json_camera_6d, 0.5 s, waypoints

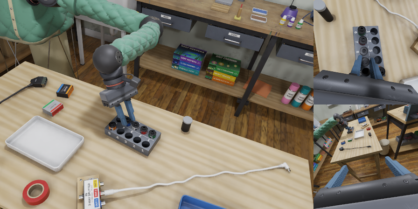R -944 -186 660, 78 60 17, -36 65 -67, 110. L -97 50 778, 25 89 38, -72 43 -55, 23. Camera 634, 10 -72 -69
{"right": {"position": [-0.944, -0.186, 0.660], "rotation": [0.516, -0.457, -0.725, -0.357, 0.654, -0.667], "gripper": 0.110}, "left": {"position": [-0.097, 0.050, 0.778], "rotation": [0.651, 0.139, -0.746, -0.718, 0.431, -0.546], "gripper": 0.023}}

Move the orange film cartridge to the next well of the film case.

{"right": {"position": [-0.945, -0.186, 0.660], "rotation": [0.515, -0.458, -0.724, -0.357, 0.654, -0.667], "gripper": 0.110}, "left": {"position": [-0.096, 0.047, 0.775], "rotation": [0.651, 0.139, -0.746, -0.718, 0.431, -0.547], "gripper": 0.039}}
